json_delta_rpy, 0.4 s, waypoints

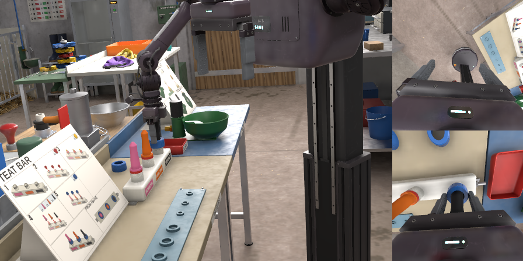R 100 -627 110, 0 0 -100, -77 -63 0, 53. L 467 181 482, 0 0 -100, 0 -100 0, 110. Base. Camera 1075 863 639, -59 -76 -28, -77 63 -9

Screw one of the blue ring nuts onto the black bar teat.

{"right": {"position": {"x": 0.2, "y": 2.1, "z": -2.1}, "rotation": {"roll": 0.5, "pitch": -0.3, "yaw": -15.8}, "grip": 0.40}, "left": {"position": {"x": 0.1, "y": 0.1, "z": -0.2}, "rotation": {"roll": -0.1, "pitch": 0.1, "yaw": 0.0}}}
